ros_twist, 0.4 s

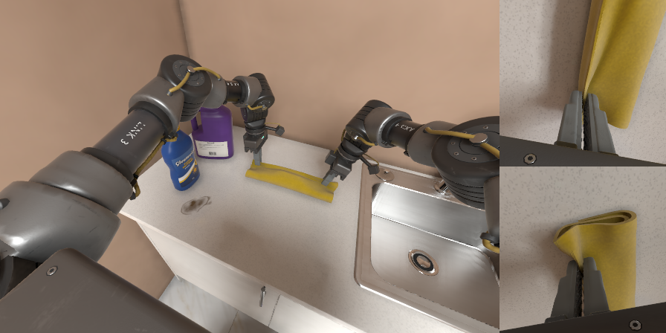R 666 -17 44, -6 24 -97, -100 -1 6, 4. L 664 237 46, -5 -13 -99, -100 -1 5, 4. Base. Camera 127 34 557, 67 30 -69, 41 -91 0

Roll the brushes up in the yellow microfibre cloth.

right_twist: {linear: {x: 0.007, y: 0.001, z: -0.011}, angular: {x: 0.01, y: 0.01, z: -0.01}}
right_gripper: {position: 0.029}
left_twist: {linear: {x: 0.006, y: 0.000, z: -0.011}, angular: {x: 0.01, y: -0.01, z: -0.01}}
left_gripper: {position: 0.030}
cmd_vel: {linear: {x: 0.000, y: 0.000}, angular: {z: 0.000}}
